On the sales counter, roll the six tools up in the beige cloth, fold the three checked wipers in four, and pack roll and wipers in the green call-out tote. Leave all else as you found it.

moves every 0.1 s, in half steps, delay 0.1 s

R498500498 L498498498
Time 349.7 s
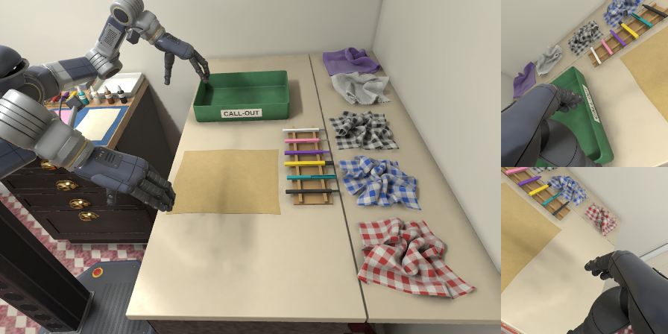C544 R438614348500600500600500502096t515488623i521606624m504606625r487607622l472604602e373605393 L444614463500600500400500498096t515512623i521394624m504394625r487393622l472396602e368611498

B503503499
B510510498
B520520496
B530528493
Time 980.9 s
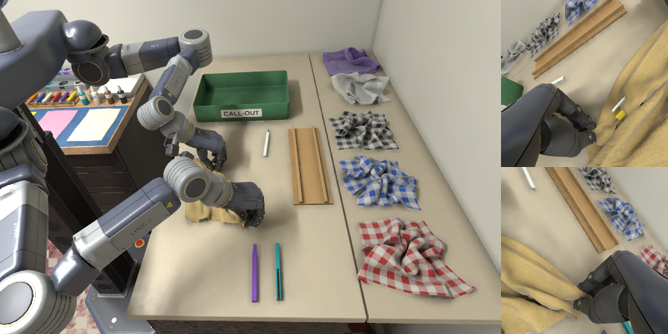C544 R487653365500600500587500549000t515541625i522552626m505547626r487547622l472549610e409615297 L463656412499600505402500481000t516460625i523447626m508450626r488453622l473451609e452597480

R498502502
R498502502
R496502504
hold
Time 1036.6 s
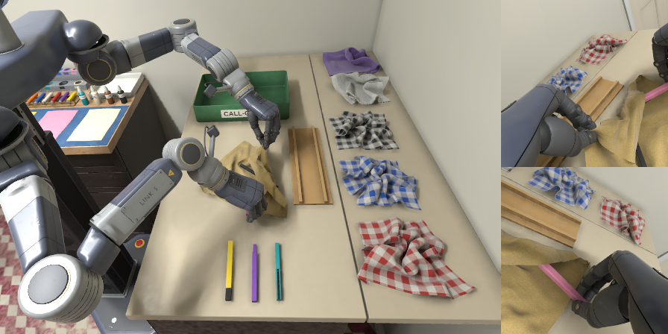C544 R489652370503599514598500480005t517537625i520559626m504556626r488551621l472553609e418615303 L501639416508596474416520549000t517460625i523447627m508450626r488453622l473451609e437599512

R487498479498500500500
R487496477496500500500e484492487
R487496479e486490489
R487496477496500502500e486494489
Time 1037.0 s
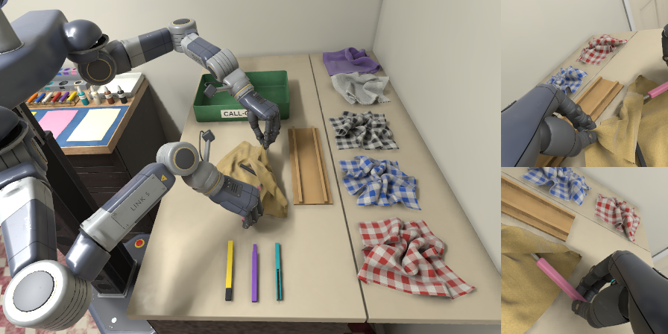C544 R487652365503599512598499481005t517537625i520559626m504556626r487551621l472553609e415614300 L501639416508596475416520550000t517460625i523447627m508450626r488453622l473451609e437599512

R487498477e484496489
R487496477498500500500
R485496477496500500500
R483496473496498500500
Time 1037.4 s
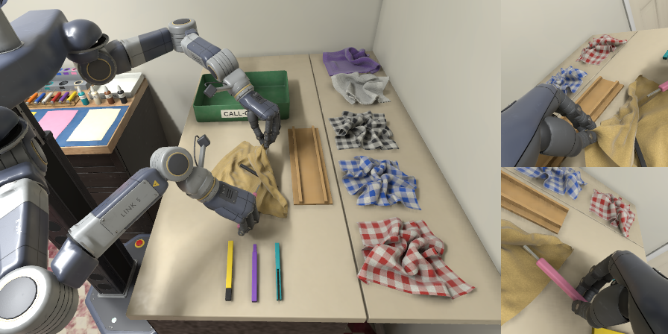C544 R484652360502599510598500481005t517537625i520559626m504556626r487551621l472553609e410613298 L501639416508596475416520549000t517460625i523447627m508450626r488453622l473451609e437599512

R481496469498496502500
R477496463498492502500
R474496457496490500500e449496476
R468494451496488500500e439496476
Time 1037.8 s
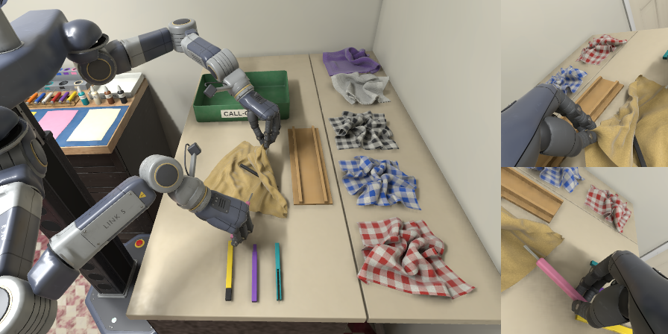C544 R480651352501600508599500485005t517537625i520559626m504556626r487551621l472553609e403613294 L501639416508596474416520549000t517460625i523447627m508450626r488453622l473451609e437599512

R466494447498486500500e431496477
R466496447498484500500t498524490i500486495r501497499
R466496449498484500500
R470498451498484500500
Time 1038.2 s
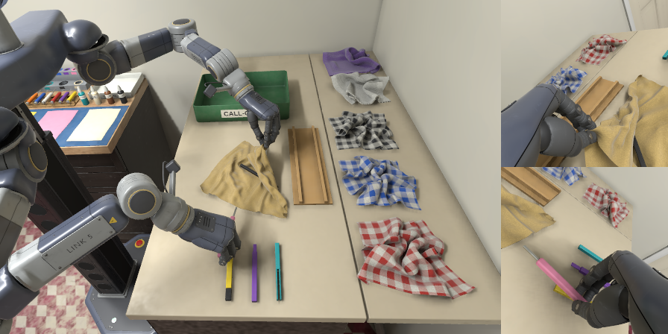C544 R472650339501600506600499498005t517537625i521559626m504556626r488551622l472553609e384612288 L501639416508596475416520549000t517460625i523447627m508450626r488453622l473451609e437599512

R472504453496484500500
R472506455496484500500
R474508459496486500500e454500500
R477508465498486500500
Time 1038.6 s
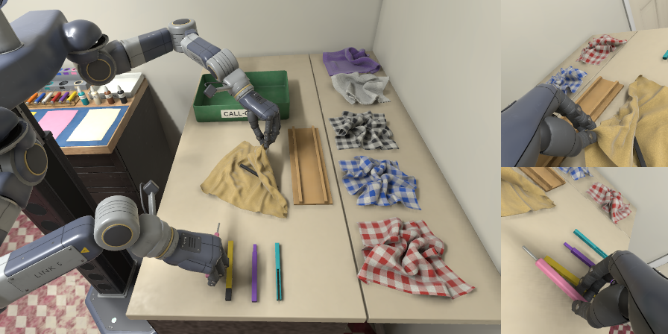C544 R467652328500600503600499509005t517537625i522559626m504556626r488551622l472553609e372614288 L501639416508596475416520550000t517460625i523447627m508450626r488453622l473451609e437599512

R479506471498488502500
R485504479498492500500
R491502486498494500500
hold
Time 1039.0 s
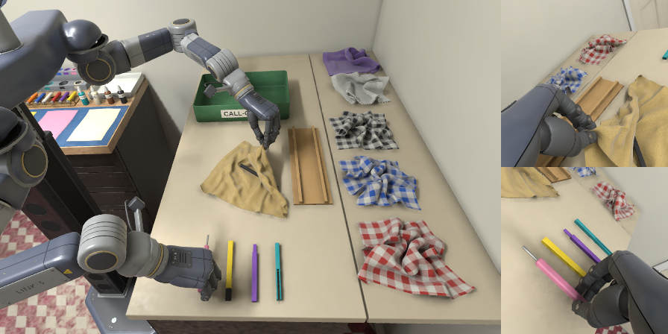C544 R464653323500600502599499516005t517537625i522559626m504556626r488551622l472553609e367614288 L501639416508596475416520550000t517460625i523447627m508450626r488453622l473451609e437599512

hold
R498498502
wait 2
R498500502
R498502502
R498504502
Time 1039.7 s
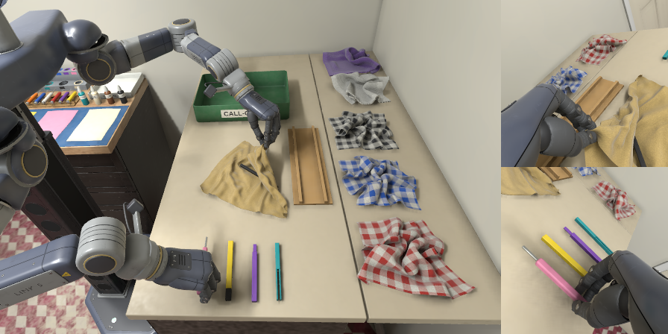C544 R463653323500600501599500517005t517537625i522559626m504556626r488551622l472553609e366614288 L501639416508596475416520549000t517460625i523447627m508450626r488453622l473451609e437599512

R498506502
R498510502
R496510502
R496508502
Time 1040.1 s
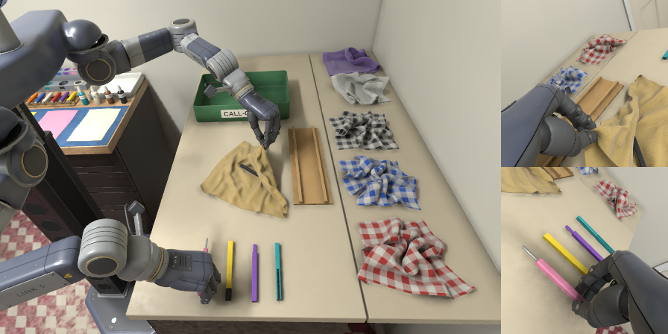C544 R463655323500600501599500517005t517537625i522559626m504556626r488551622l472553609e366616289 L501639416508596475416520549000t517460625i523447627m508450626r488453622l473451609e437599512

R498506502
R498504502
R498504502502502500500m500493497r501496498
hold
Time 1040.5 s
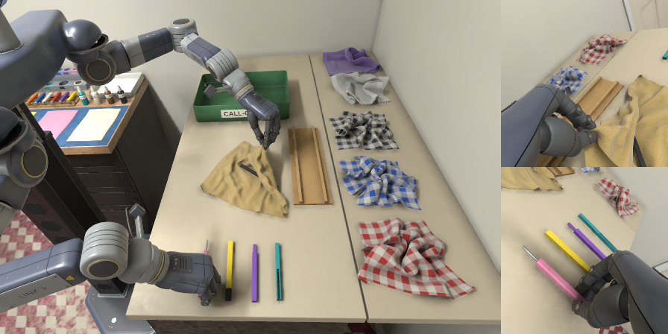C544 R463657323500600501599500517005t517537625i522559626m504556626r488551622l472553609e365617289 L501639416508596475416520549000t517460625i523447627m508450626r488453622l473451609e437599512

hold
hold
Rt499512496i499493498m500496499r500498499
Rt499500500i500499500m501500500r499500500
Rt500498500i500501500m500502500r500502500l500502500
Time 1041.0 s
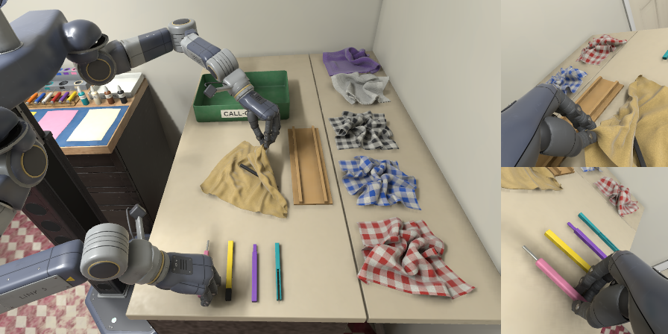C544 R463657323500600502599500516006t517537625i522559626m504556626r488551621l472553609e365617289 L501639416508596475416520549000t517460625i523447627m508450626r488453622l473451609e437599512

Rt500497500i500503500m500503500r500503500l500503500
Rt500497499i500504499m500504499r500504500l500505500
Rt499493499i500507499m500508499r500509500l500510500
Ri500504500
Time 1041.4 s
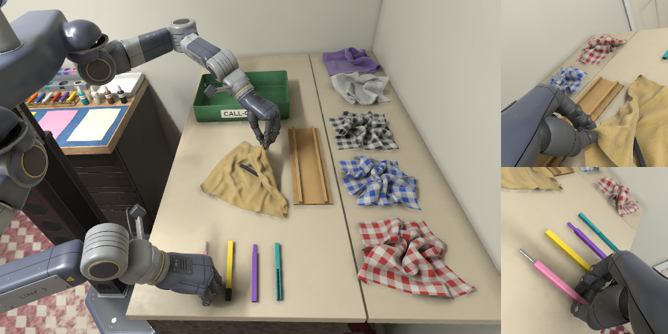C544 R463657323500600502599500516013t517533625i521562626m504560626r487554622l472557609e365617289 L501639416508596475416520549000t517460625i523447627m508450626r488453622l473451609e437599512

Rt499496500i500502500r500509500l500508500
Rr500506500l500506500
Rt499500500
Rr500502500
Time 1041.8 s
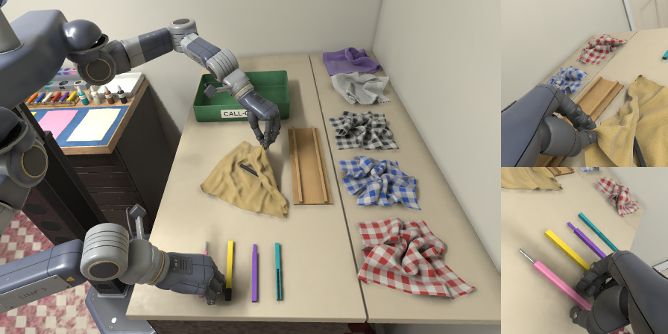C544 R463657323500600502599500516023t516528624i521565626m504566625r487564621l472567609e365617289 L501639416508596475416520549000t517460625i523447627m508450626r488453622l473451609e437599512

hold
hold
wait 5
R498492502498498500500 L494498504
R498486504 L490498504500500502500
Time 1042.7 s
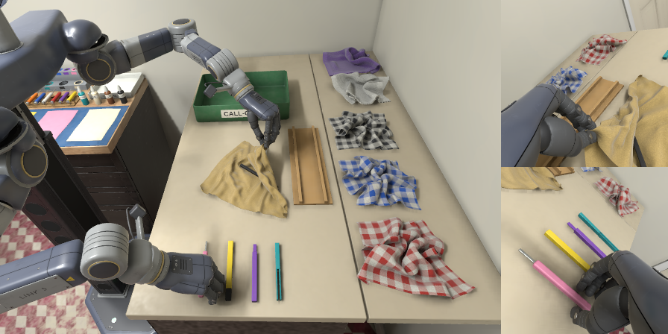C544 R463657323500600502599500516022t515528624i521565626m504566625r487566622l472568609e365617289 L501639416508596475416520550000t517460625i523447627m508450626r488453622l473451609e437599512

R500478506498498498500 L484496505
R502472510498496498500 L480494507502502502500
R507468518498492500500e522474491 L474494511504502504500
R517468529498488500500 L472494511
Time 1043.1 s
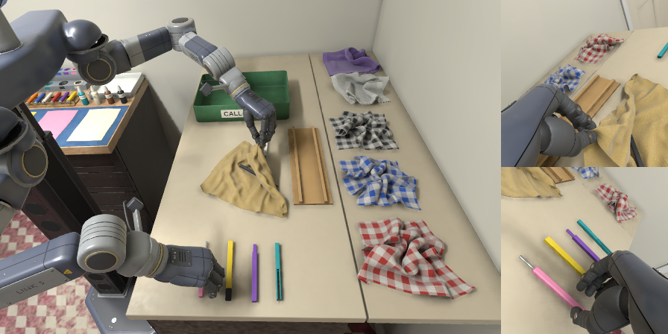C544 R464652325500600500598500519022t515528624i521565626m504566625r487566622l472568609e366615289 L497638417506597476416518550000t517460625i523447627m508450626r488453622l473451609e436598513

R530474541498484500500 L470494511502500504500
R542482552500482500500 L470496511502502504500
R552486560500480500500 L472496511502502504500
R555488566500478500500e588486509 L472496511502500504500e488488508
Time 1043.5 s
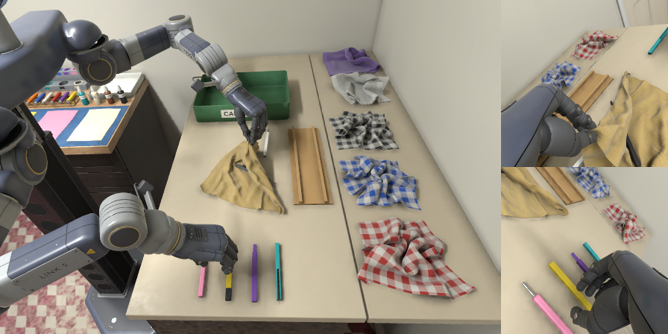C544 R473647336500600500594500534022t515528624i521565626m504566625r487566622l472568609e383610288 L490637419503597477415515551000t517460625i523447627m508450626r488453622l473451609e433597517

R555488566500478500500e589482515 L474498511502500504500
R553488566500478498500 L474500511502502504500
R555488566500478498500 L474498511502502504500
R555490566500478498500 L474498511
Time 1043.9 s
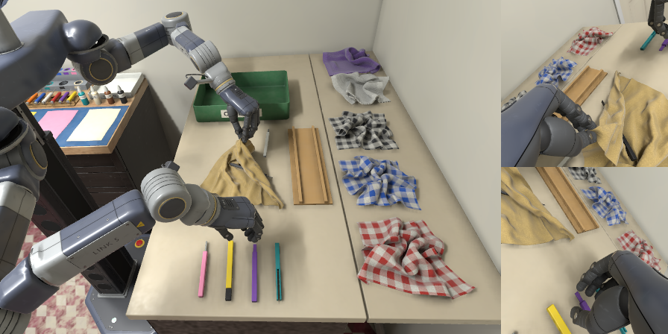C544 R485645349500600500588500548022t515528624i521565626m504566625r487566622l472568609e397608291 L485637421500598479415512552000t517460625i523447627m508450626r488453622l473451609e432595519

R555490566500478500500 L476500511502500502500
R553490566500478500500e574488541 L478500509502500504500
R548490560500482498500 L478500509502502504500
R540492550500484498500 L476500509502502502500
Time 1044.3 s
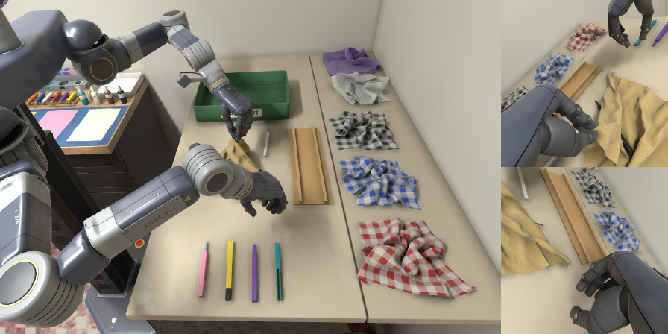C544 R497643364500600499579501562022t515528624i521565626m504566625r487566622l472568609e415606299 L480637424498598480415509552000t517460625i523447627m508450626r488453622l473451609e429595521

R529492535500488498500 L478498507502500502500
R517494521500494498500 L482498507502500502500
R506498508 L486500503e496494504
R500498502500498500500 L490500502e498490500
